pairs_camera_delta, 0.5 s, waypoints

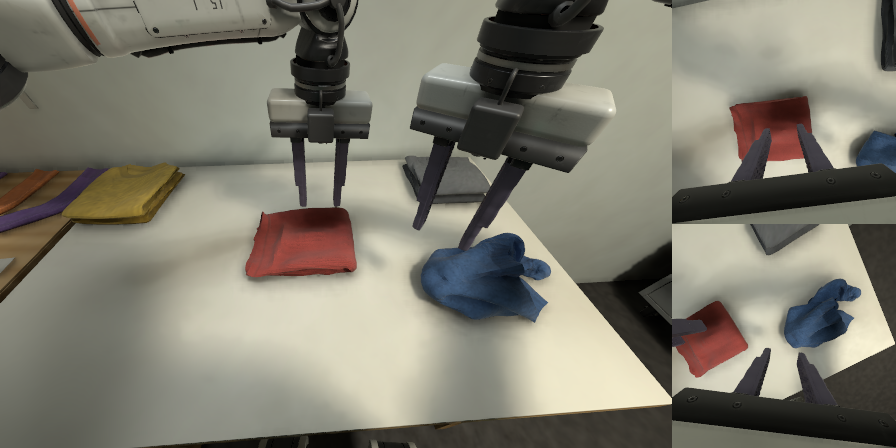R 135 4 310, -1 69 72, 82 41 -39, 48. L -28 -47 429, -5 71 71, 100 -1 8, 46. Base. Head 3 46. Camera 377, 0 -70 -72

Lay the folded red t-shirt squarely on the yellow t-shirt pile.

R: position x=+187 y=+3 z=-4 rotation rx=+0.0 ry=+24.1 rz=+24.3 grip=+3 | L: position x=+46 y=+44 z=+15 rotation rx=+0.4 ry=-1.6 rz=+1.5 | base forward=+0 left=+0 turn_left=+0.0
